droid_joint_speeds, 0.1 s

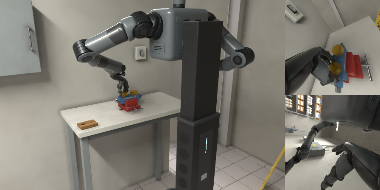R joints -58 13 -2 135 -53 72 20, 277 -130 1229, 83 54 -12, -34 66 67, 96, tips 17 -13 122, 29 106 123, 6 107 125, -18 107 121. L joints 39 61 -75 115 52 -34 5, 463 87 970, -1 1 -100, -44 90 1, 44, tips 17 -17 124, 26 -77 124, 6 -77 124, -13 -40 67. Torso joints 863. Base. Camera -835 924 1420, 76 -59 -29, -62 -79 -1

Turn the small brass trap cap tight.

[0.01, 0.00, 0.01, -0.01, 0.01, 0.00, 0.00, 0.00, 0.000, 0.000, 0.000, 0.000, 0.000, 0.000, 0.000, 0.000, 0.000, 0.000, 0.000, 0.000, -1.02, -0.52, 0.68, 0.11, -1.95, -0.99, 2.07, 0.54, 0.000, 0.000, 0.000, 0.000, 0.000, 0.000, 0.000, 0.000, 0.000, 0.000, 0.000, 0.000, 0.000, 0.000, 0.000, 0.00]
